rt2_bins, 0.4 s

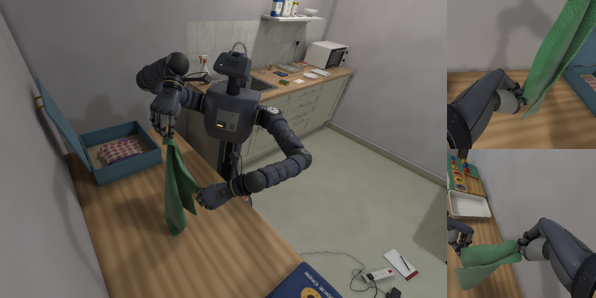R 619 -70 1303, 21 0 -98, 96 17 21, 0, tips 15 44 124, 21 49 125, 3 54 127, -13 47 122, -27 49 110. L 623 37 1070, -39 -61 -69, -84 54 0, 0, tips 16 -41 124, 22 -52 126, 3 -46 125, -13 -47 122, -28 -49 109. Base. Camera 1109 212 1690, -77 -17 -62, -28 96 9

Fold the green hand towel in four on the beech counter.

0 128 128 129 129 129 122 255 128 128 128 128 128 128 128 128 128 128 128 128 128 128 128 128 151 141 140 120 139 255 128 128 128 128 128 128 128 128 128 128 128 128 128 128 128 128 128 128
